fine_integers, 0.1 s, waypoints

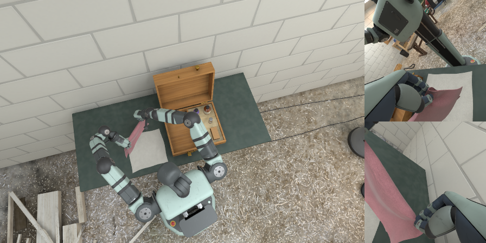R 613 25 1035, 2 1 -100, 77 63 2, 0, tips 13 27 103, 16 34 102, 4 36 104, -10 38 102. L 487 185 1034, -1 -1 -100, 77 64 -1, 0, tips 13 -36 102, 17 -48 105, 4 -47 105, -10 -43 102. Base. Camera -25 29 2484, 32 -16 -94, -48 -88 -1
61279,2451,103485,13376,28304,290,0,1271,2671,10312,1642,3369,10219,420,3567,10429,-1022,3769,10214,48701,18450,103370,-13354,-28346,165,0,1254,-3631,10167,1714,-4815,10531,380,-4748,10465,-1037,-4296,10232,0,0,0

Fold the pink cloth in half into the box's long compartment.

61163,1830,103485,13206,28375,460,0,1334,3337,10111,1637,3095,10116,382,3354,10287,-1015,3803,10276,48218,17574,103371,-13352,-28344,158,0,1399,-4069,10031,1722,-4104,10220,308,-4634,10393,-1038,-4367,10233,-26,5,-6
